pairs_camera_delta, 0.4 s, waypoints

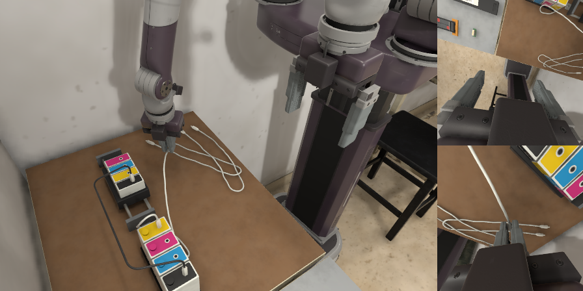R -136 1 829, 1 61 79, -98 -13 12, 9. L 156 -41 472, -2 73 68, -62 -54 57, 94. Camera 662, 1 -73 -68

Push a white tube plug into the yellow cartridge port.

R: position x=-12 y=-13 z=-35 rotation rx=-18.7 ry=+2.6 rz=+17.6 grip=-9
